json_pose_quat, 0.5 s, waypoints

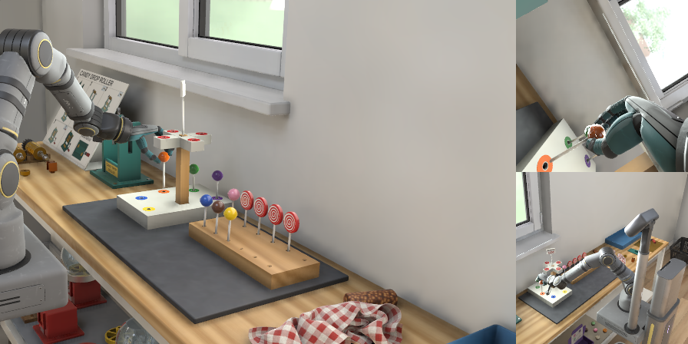R 554 275 144, 53 -20 -83, 85 5 53, 20, tips 13 20 105, 18 53 106, 4 54 105. Base. Camera -175 -1154 546, 56 78 -26, 82 -57 5
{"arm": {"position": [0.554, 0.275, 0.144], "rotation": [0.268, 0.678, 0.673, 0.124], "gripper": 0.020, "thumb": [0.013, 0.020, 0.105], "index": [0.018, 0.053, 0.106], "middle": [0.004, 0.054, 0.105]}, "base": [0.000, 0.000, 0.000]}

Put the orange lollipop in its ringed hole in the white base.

{"arm": {"position": [0.555, 0.275, 0.136], "rotation": [0.267, 0.677, 0.676, 0.116], "gripper": 0.007, "thumb": [0.014, 0.029, 0.103], "index": [0.018, 0.047, 0.105], "middle": [0.004, 0.052, 0.104]}}
